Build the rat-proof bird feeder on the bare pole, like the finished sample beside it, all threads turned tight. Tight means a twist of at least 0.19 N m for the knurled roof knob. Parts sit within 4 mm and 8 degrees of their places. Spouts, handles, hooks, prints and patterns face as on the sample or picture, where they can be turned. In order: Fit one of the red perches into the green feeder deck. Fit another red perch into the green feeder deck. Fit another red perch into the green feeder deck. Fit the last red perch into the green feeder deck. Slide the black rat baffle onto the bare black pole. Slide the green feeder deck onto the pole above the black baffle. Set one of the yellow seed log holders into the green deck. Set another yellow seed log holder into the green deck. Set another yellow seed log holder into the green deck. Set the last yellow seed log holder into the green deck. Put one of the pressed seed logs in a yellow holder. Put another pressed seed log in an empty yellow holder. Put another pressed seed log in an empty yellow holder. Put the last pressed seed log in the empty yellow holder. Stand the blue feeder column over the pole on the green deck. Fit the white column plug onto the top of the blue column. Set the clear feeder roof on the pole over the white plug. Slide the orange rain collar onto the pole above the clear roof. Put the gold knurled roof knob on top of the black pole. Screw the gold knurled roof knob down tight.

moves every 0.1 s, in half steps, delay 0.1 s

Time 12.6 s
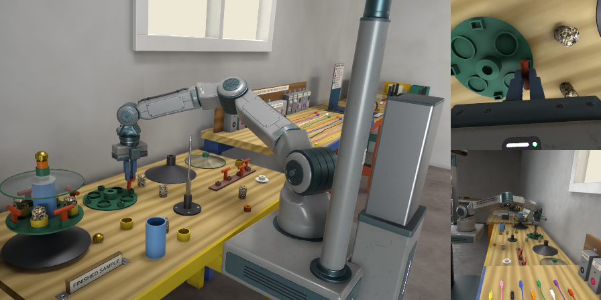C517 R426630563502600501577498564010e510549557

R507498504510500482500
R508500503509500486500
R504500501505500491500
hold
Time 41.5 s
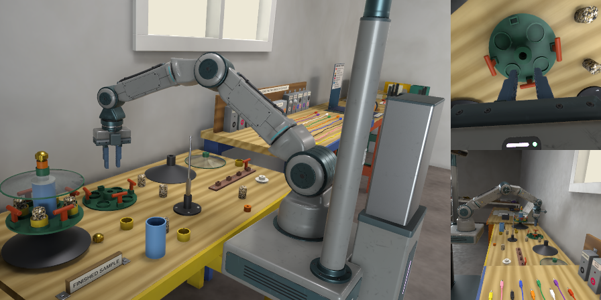C517 R416613553498600501587501549027e496527526

R608506580498530499500
R608510582500532500500
R608514580500534500500
R606516580500534500500
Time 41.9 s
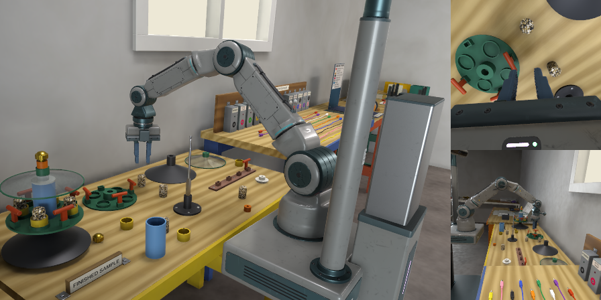C517 R435614568498600501595501533027e509519532

R606514580500536500500
R606512581501536498500e549492531
R606512581501536498500
R608514582498536499500
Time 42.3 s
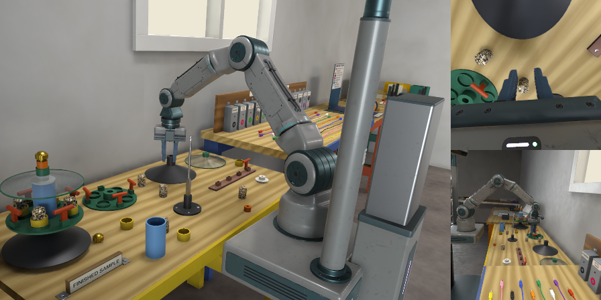C517 R458617586499600501600501506027e519515537

R606512581500536500500
R604510581500536500500
R606508581500534500500
R608506582500534500500
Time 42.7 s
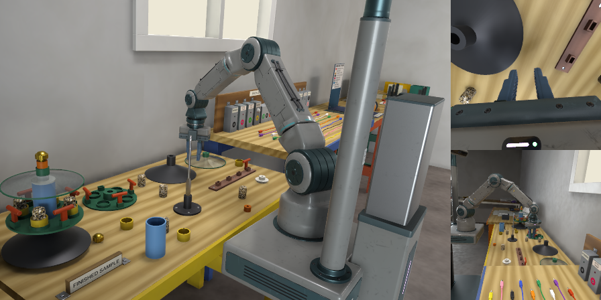C517 R480619603499600501598501481027e527516543

R608504582500532500500
R605502583500530500500
R605502583500528500500
R607500584500528500500
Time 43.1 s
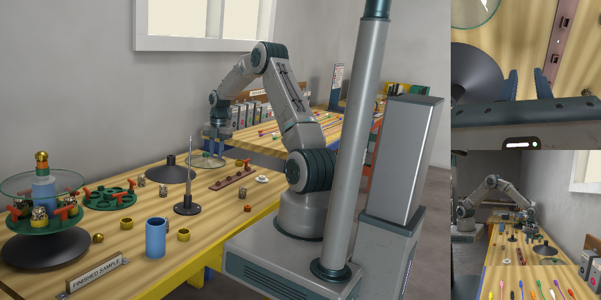C517 R501620619499600501591501460027e535519550

R606504581500524500500e547536543
R600508580501520498500e546542545
R585514568501516498500
R566518554500512500500
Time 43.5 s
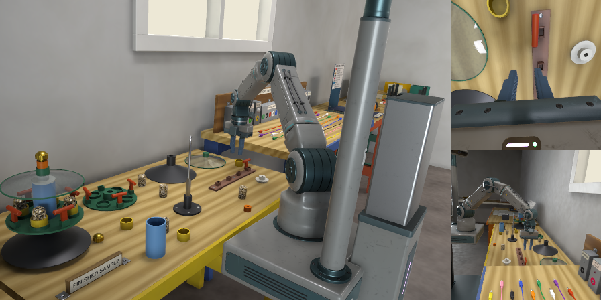C517 R522621636499600501583501445027e544526558

R541524530
R520524515502504501500
R503516503
hold
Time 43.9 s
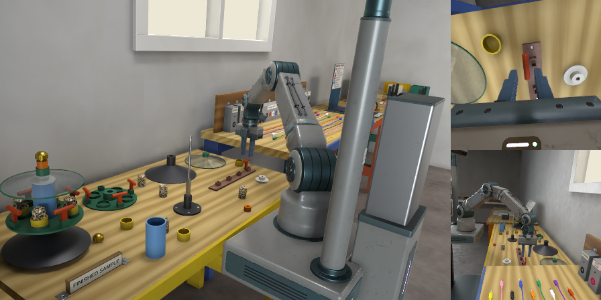C517 R532625643499600501580501440027e548532563

hold
hold
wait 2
R500514500
R500528500498498499500
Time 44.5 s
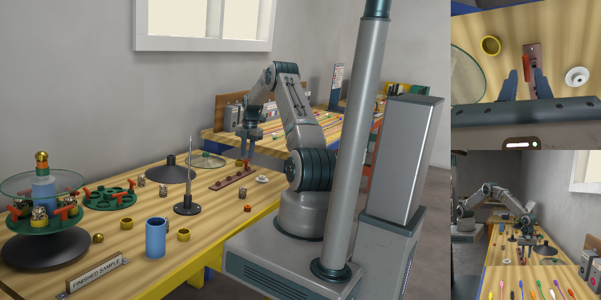C517 R532626643499600502580501439027e548532563

R503536499
R500530500
R501520498
R500512500
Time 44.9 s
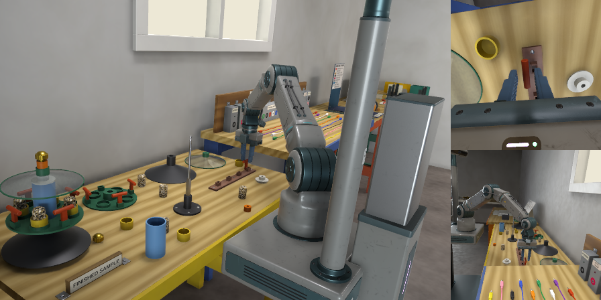C517 R532632643500600501580501440027e548535565

R500506500
R500502500
hold
R500498500500500500473
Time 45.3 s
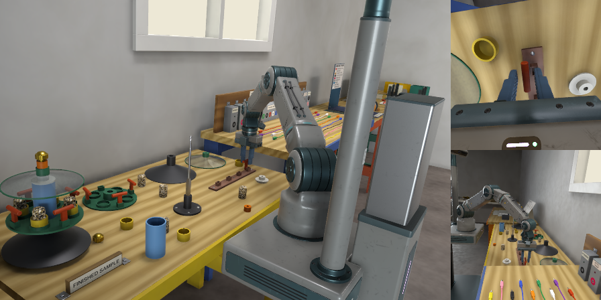C517 R532633643500600501580501440027e548536566

hold
hold
R500500500
hold
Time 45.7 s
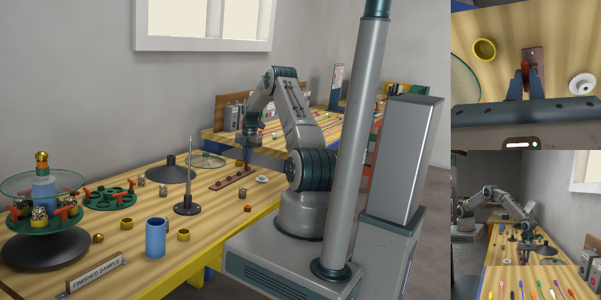C517 R532633643500600501580501440010e548536566

hold
R500482500
R496462499
R482438490
R461428477
R430432458
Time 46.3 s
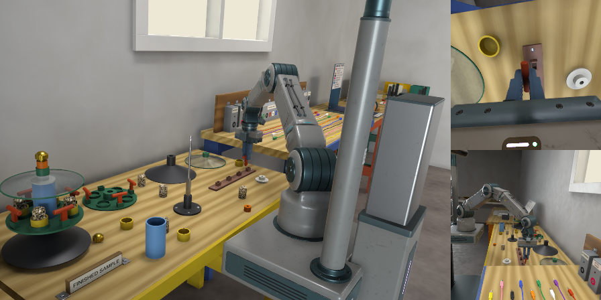C517 R531627643500600501580501440010e548533564

R403444443
R384464432498502499500
R378476428498506499500
R378488428500508500500
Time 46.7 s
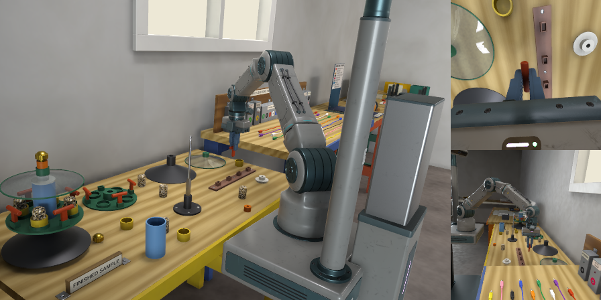C517 R513615632500600501580501440010e539523555

R378492428500506500500
R379498428500506500500e450490467
R379502426499508502500
R379504428499510502500
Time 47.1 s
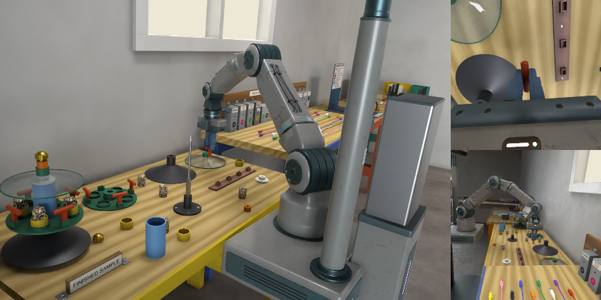C517 R489614618500600501577501436010e528519547

R377504427499508502500
R377508427500508500500
R378508428500508500500
R378506428500510500500
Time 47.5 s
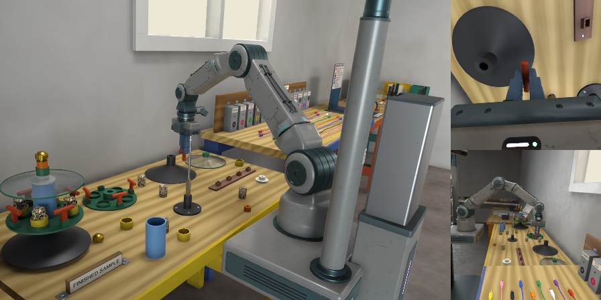C517 R465615603499600501573501431010e516520541

R378506430500508500500
R378510428500508500500
R378510430499508502500
R376512429499508502500
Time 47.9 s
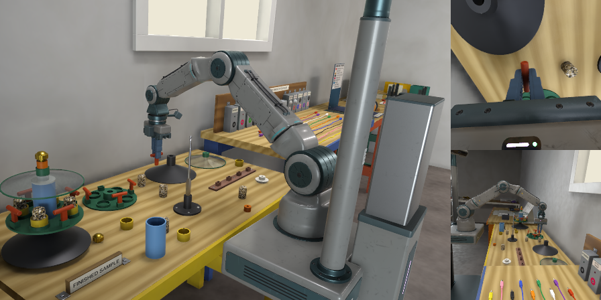C517 R440616589499600500569501427010e503527535

R377514432500506500500
R377520432500504500500
R382524438500504500500
R399532448
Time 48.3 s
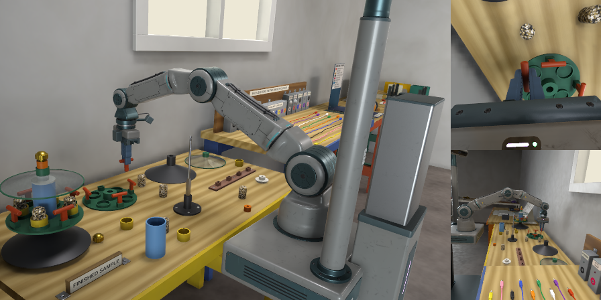C517 R419618576499600500565500424010e488540529

R422540461
R455538477501500503500
R480530489
R496514499
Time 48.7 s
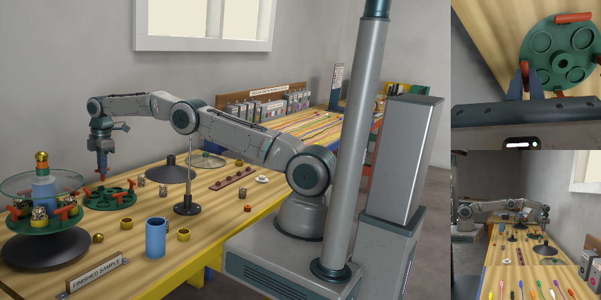C517 R400625566500600500564500424010e478562525

hold
hold
R500498500
hold
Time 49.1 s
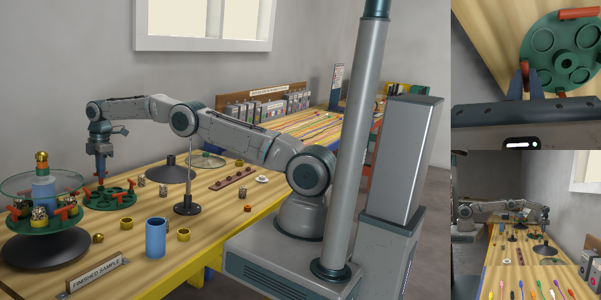C517 R399628565499600500564501423010e478563525

R499502502
R499504502501502498500
R499508502
R500510500500502500500
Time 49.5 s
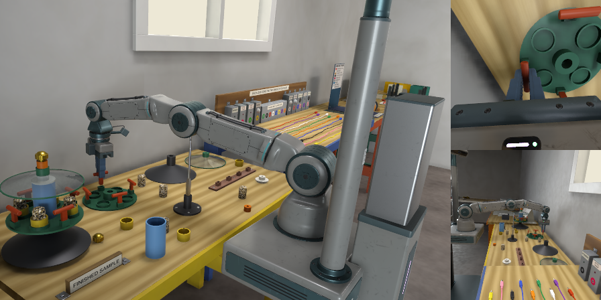C517 R399628565499600500564501423010e478564525

R502512501
R502512501
R500512500
R500512500
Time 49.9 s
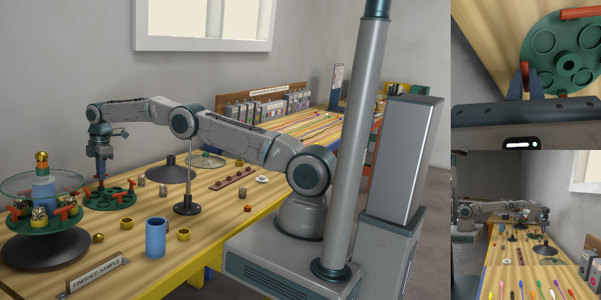C517 R399631566499600501563501423010e478565526

R500512500
R500514500
R500514500
R500514500
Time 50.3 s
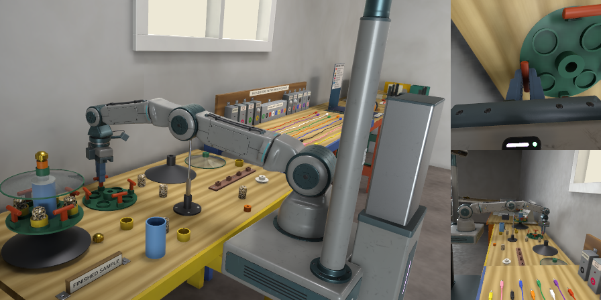C517 R399633566499600501563501423010e477566526

R500512500
R500512500
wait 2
R500506500
R500502500498500499510
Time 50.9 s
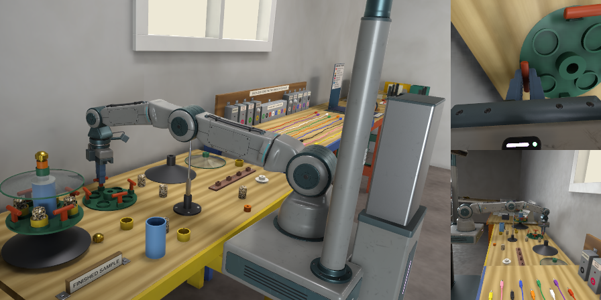C517 R399634566499600501563502423010e477567526

R500500500498500499508
R500500500500500500500
hold
R500494500
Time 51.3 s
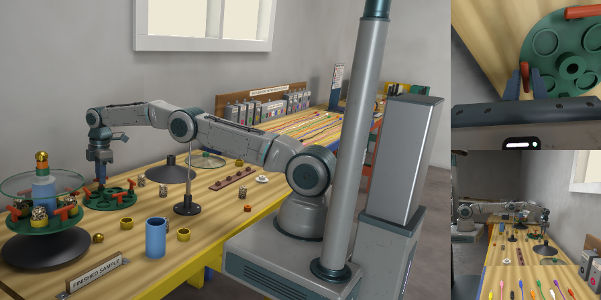C517 R399634566499600500563500423018e477567526

R500482500
R502462501
R511440510496502505500
R527428521493504508536
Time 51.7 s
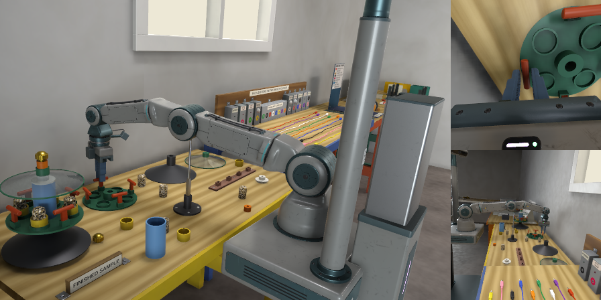C517 R399631566499600500563501423018e478565526

R554432545489506515500
R578450562485508518500e580386552
R594472578482510523500
R597486581480512527500
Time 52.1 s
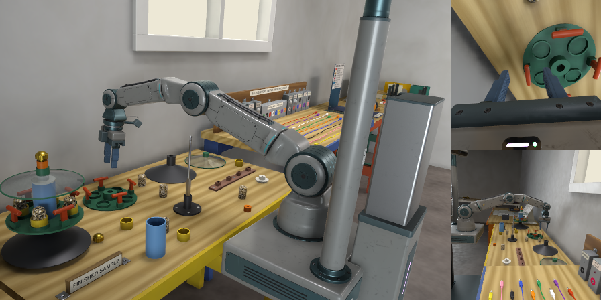C517 R408618573490599494560501420054e488545531

R597496581479512531500
R598496581479512531500
R598496585479512533500
R596496585479514533500
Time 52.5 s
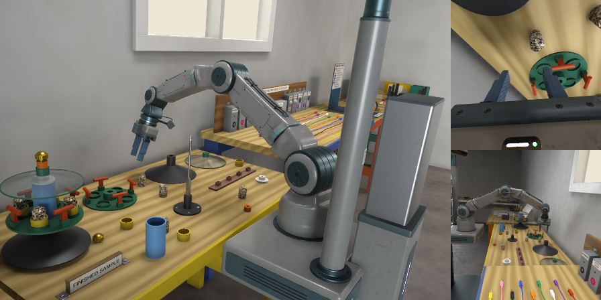C517 R428617590469594482553501416054e508533545

R596494587481512532500
R596492587484512530500
R591492587487510527500
R587494586487510525500
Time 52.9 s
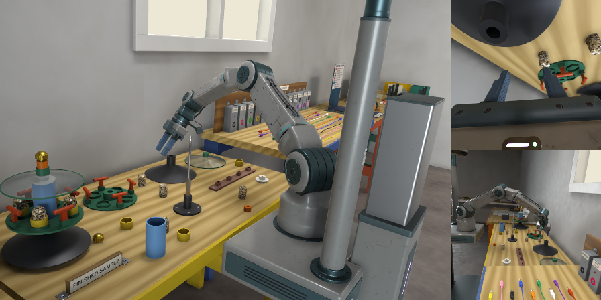C517 R447615607448582474546501411054e528534559

R573502573490506518500
R555510556494504513500
R523516531497502508500
R503518511
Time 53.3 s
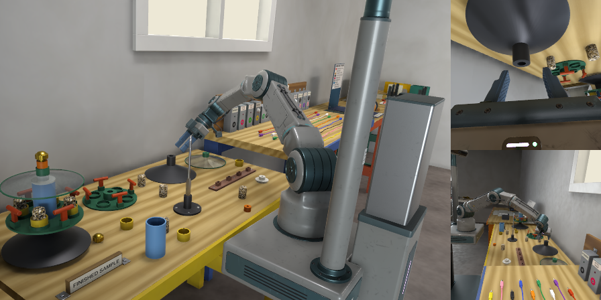C517 R462616622437572472541501409054e540542567

R493514502
hold
hold
hold
